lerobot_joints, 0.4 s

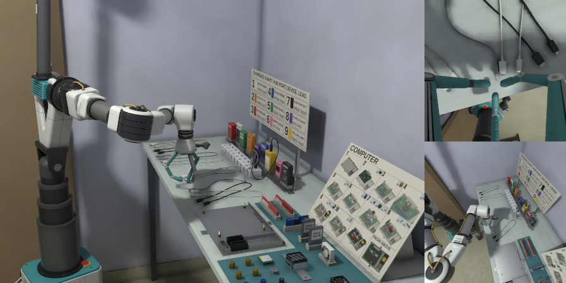R joints 100 90 -108 136 80 -81 -156, 392 -404 19, 0 0 -100, -92 -39 0, 23, tips 0 -18 167, 16 9 168, -16 9 168. Torso joints 290. Base. Camera -619 -1906 796, 57 76 -31, 80 -60 1
{"j1.pos": 100.2, "j2.pos": 90.0, "j3.pos": -107.8, "j4.pos": 136.1, "j5.pos": 80.5, "j6.pos": -81.3, "j7.pos": -156.0, "grip.pos": 13, "thumb_x.pos": 0.0, "thumb_y.pos": -17.7, "thumb_z.pos": 167.3, "index_x.pos": 15.9, "index_y.pos": 9.0, "index_z.pos": 167.5, "middle_x.pos": -15.8, "middle_y.pos": 9.3, "middle_z.pos": 167.7, "t1.pos": 290.5, "forward.pos": 0.0, "left.pos": 0.0, "turn_left.pos": 0.0}

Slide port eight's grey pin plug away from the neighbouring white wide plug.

{"j1.pos": 99.9, "j2.pos": 90.6, "j3.pos": -107.8, "j4.pos": 136.5, "j5.pos": 80.3, "j6.pos": -81.3, "j7.pos": -158.4, "grip.pos": 13, "thumb_x.pos": 0.0, "thumb_y.pos": -17.7, "thumb_z.pos": 167.3, "index_x.pos": 15.8, "index_y.pos": 8.9, "index_z.pos": 167.6, "middle_x.pos": -15.6, "middle_y.pos": 9.2, "middle_z.pos": 167.6, "t1.pos": 290.5, "forward.pos": 0.0, "left.pos": 0.0, "turn_left.pos": 0.0}
